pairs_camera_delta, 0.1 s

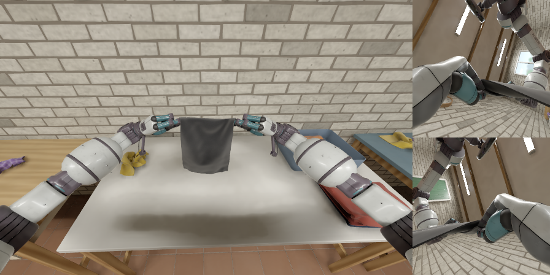R 122 -62 601, -95 -20 23, -19 -22 -96, 0, tips 20 47 152, 25 69 153, 9 56 81. L -106 -63 601, 96 -19 22, -18 21 96, 0, tips 20 -48 152, 24 -70 154, 9 -56 81. Base. Head 0 38. Camera 1502, 0 -79 -62

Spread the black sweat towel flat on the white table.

R: position x=+0 y=+1 z=+0 rotation rx=-7.0 ry=+0.2 rz=+1.4 thumb thumb_x=+2 thumb_y=+3 thumb_z=-1 index index_x=+0 index_y=-1 index_z=-1 middle middle_x=+0 middle_y=+0 middle_z=+0 | L: position x=+0 y=+1 z=+0 rotation rx=-7.0 ry=-0.2 rz=-1.4 thumb thumb_x=+2 thumb_y=-2 thumb_z=-1 index index_x=+0 index_y=+1 index_z=-1 middle middle_x=+0 middle_y=+0 middle_z=+0 | base forward=+0 left=+0 turn_left=+0.0
